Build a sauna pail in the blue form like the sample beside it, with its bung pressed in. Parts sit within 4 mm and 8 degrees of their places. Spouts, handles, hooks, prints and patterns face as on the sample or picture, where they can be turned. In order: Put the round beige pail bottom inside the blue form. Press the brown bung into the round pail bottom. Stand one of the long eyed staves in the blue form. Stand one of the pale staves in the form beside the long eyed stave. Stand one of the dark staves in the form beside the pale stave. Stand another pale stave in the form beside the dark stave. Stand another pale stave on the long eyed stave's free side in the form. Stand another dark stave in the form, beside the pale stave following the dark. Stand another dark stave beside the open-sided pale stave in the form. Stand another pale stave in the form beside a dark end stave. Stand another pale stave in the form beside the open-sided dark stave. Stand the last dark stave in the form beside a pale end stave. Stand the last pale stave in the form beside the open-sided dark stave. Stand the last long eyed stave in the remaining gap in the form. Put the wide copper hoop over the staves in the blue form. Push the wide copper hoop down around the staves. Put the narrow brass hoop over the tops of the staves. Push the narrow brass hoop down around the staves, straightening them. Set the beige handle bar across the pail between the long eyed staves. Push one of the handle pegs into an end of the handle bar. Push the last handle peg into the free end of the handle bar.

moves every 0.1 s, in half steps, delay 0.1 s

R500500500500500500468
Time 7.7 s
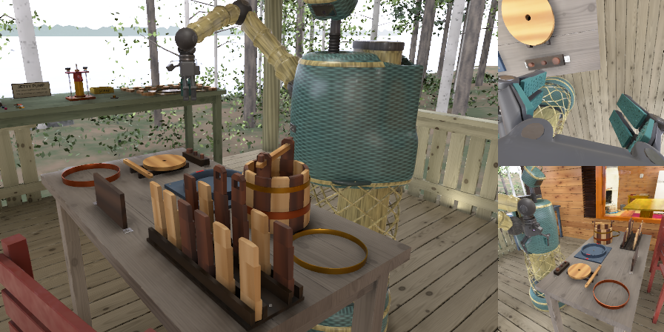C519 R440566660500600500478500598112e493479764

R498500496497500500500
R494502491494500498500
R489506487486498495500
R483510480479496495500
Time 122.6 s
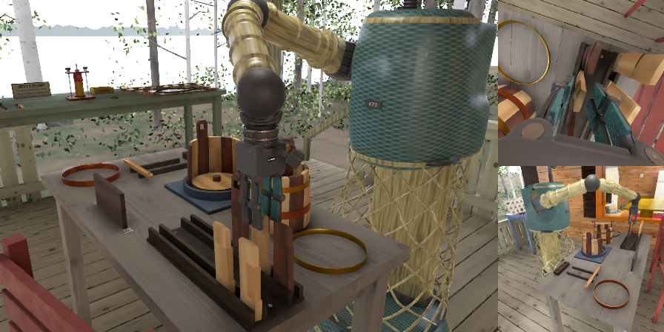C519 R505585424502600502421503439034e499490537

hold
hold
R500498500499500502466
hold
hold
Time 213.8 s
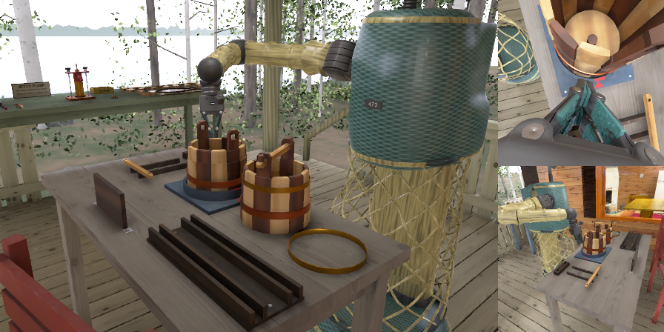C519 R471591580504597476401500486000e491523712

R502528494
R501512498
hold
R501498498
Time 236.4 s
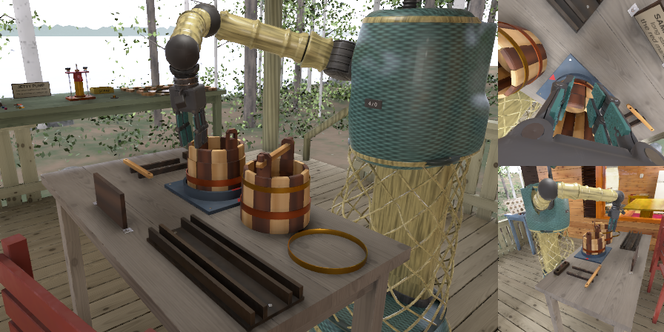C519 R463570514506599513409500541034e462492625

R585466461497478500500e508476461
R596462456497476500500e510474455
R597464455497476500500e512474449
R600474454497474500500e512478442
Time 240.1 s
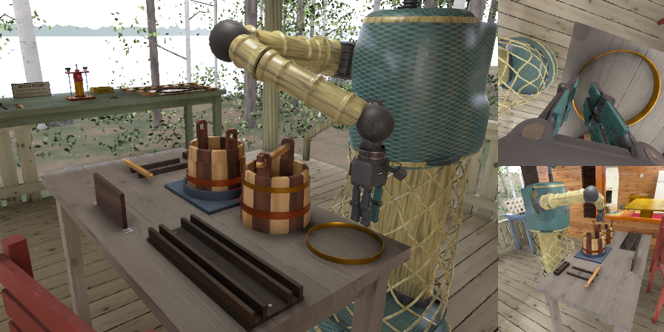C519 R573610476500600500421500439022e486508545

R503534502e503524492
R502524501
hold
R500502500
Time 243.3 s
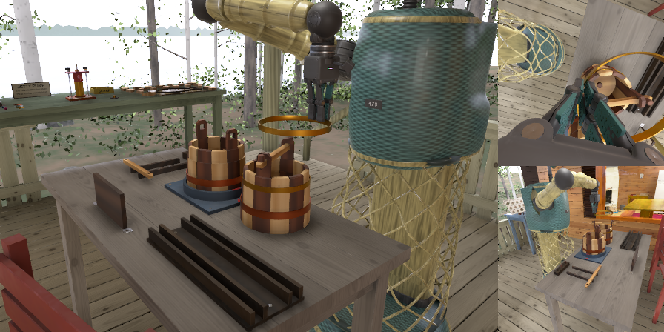C519 R544552509501600500421500439005e469480599

R422502580e480524619
R424504578e486526621
R424504578e492528623
R424502578e499530620
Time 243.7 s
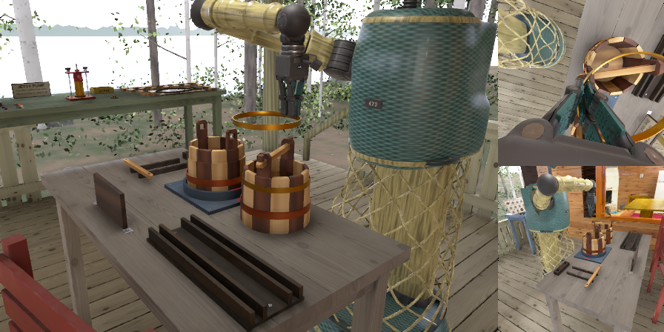C519 R525553528501600500421500439005e464488632

R424502581e506532618
R424504581e511534621
R422504580e517538616
R424502578e522538612
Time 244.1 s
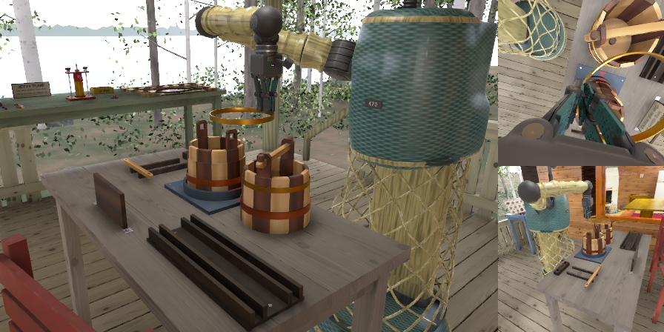C519 R511553544501600500421500439005e465493652

R426502575e526536603
R435508566e525536588
R447516553
R468526531
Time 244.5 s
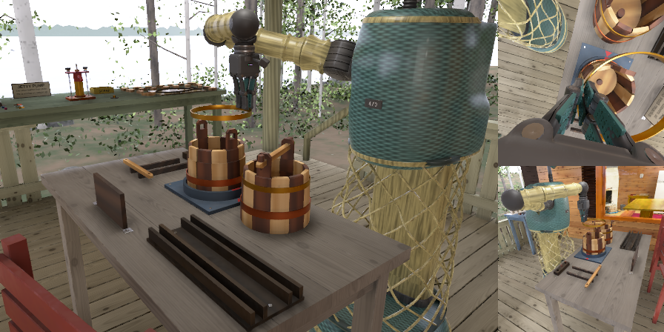C519 R496554559501600500421500439005e470501675

R485530514
R495518504
hold
hold
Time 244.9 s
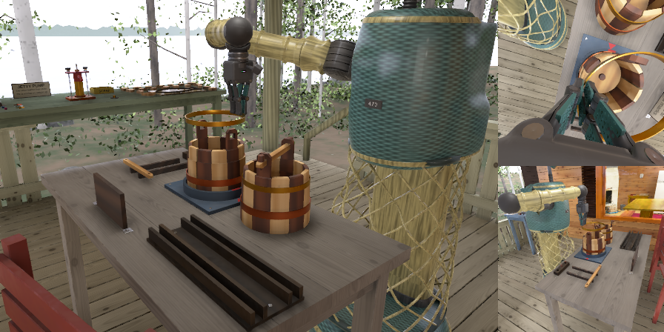C519 R492559562500600500421500439005e472505680

hold
R502506497
R502514497
R502520497
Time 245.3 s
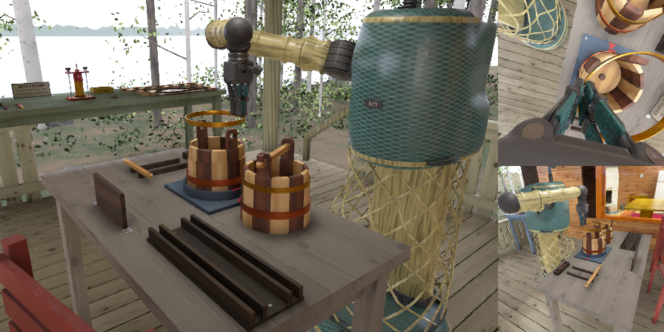C519 R492561562500600500421500439005e472505680

R501522498
R501524498499500502500
R501524498
R503524500
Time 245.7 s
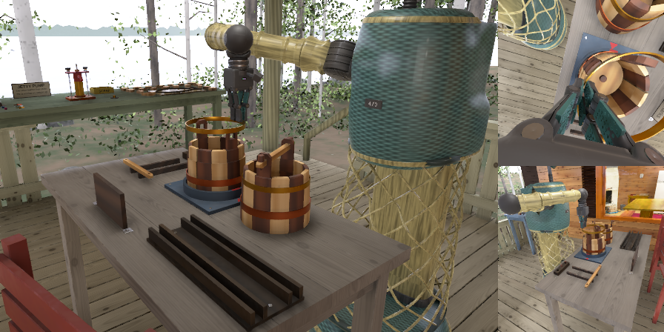C519 R493565562500600500421500439005e471506680

R502524501
R500524500
R501524498
R501524498e498512496
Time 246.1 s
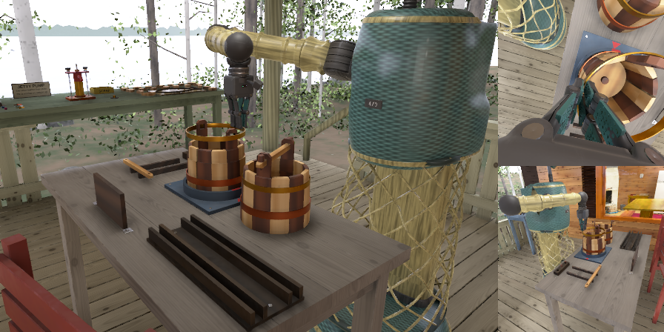C519 R493572562500600500421500439005e471508680

R501524498e498512496
R501524498e498512496
R500524500
R500520500
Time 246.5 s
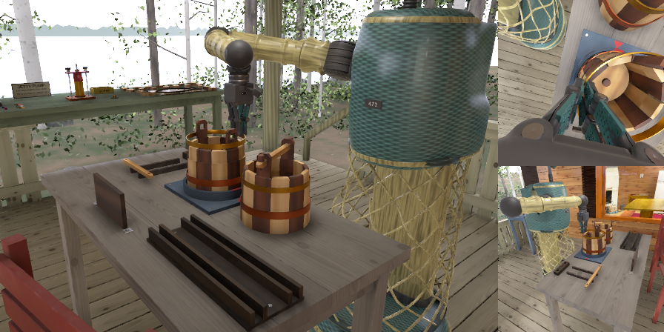C519 R493577562500600500421500439005e471511679

R503514500
R501508498
hold
hold
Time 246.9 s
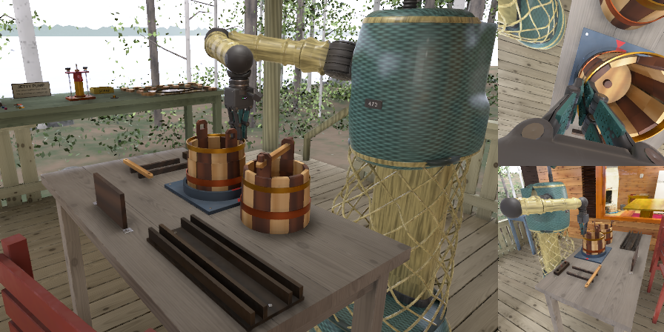C519 R493579562500600500421500439005e470511679

hold
R503498500500500500514
hold
hold
R500500500
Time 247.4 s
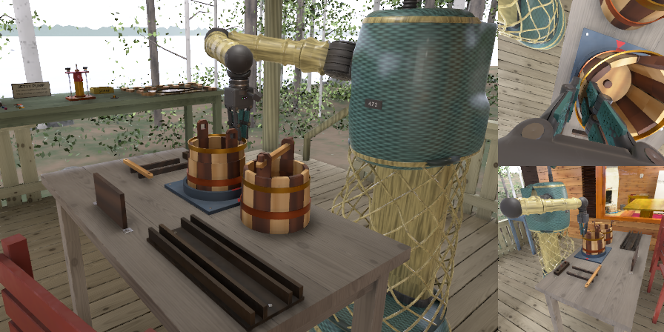C519 R493579562500600500421500439020e470511679

R500494500
R500482500
R501466498
R503452500
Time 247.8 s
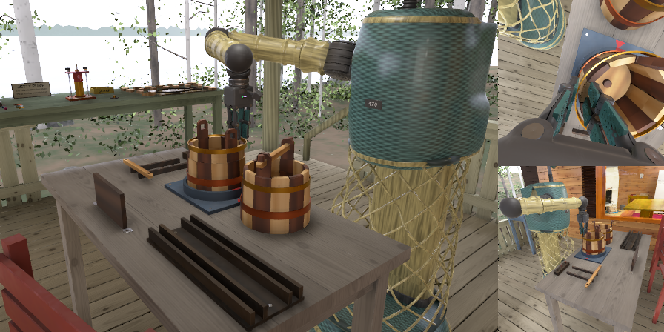C519 R492577562500600500421500439020e471510680

R503450500
R501460498
R500474500
hold
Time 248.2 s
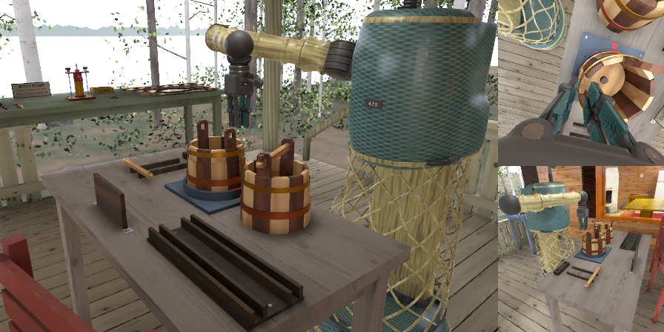C519 R493568562500600500421500439020e471507680

hold
R501500498
Re498508496
hold
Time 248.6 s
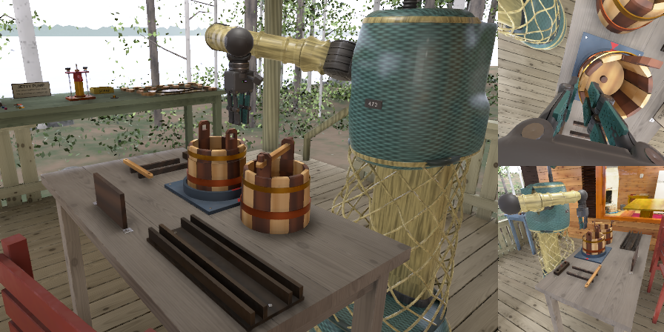C519 R493567562500600500421500439020e471507680

hold
hold
R490492503500500500480
R477482508498500499500
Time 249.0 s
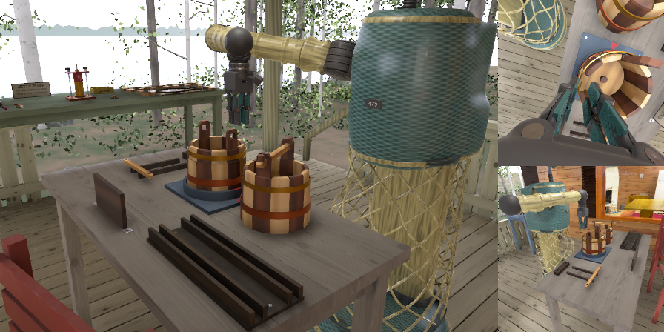C519 R493567562500600500421500439020e471508680

R457472515497500498500
R440466521495500496500
R426468527494500495500
R413474531494498495500
